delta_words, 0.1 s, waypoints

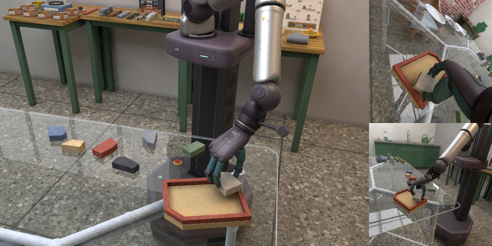R 121 588 708, 0 100 0, -87 0 -50, 46, tips 15 15 124, 24 76 126, 7 77 125, -10 43 56, -22 42 51. Base. Camera 659, 1 51 86, 100 -2 0

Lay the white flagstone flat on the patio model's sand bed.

R right 2 near 29 cw 13 close 14t501518497i499491499m500491498r500500500l500500500 B500500500
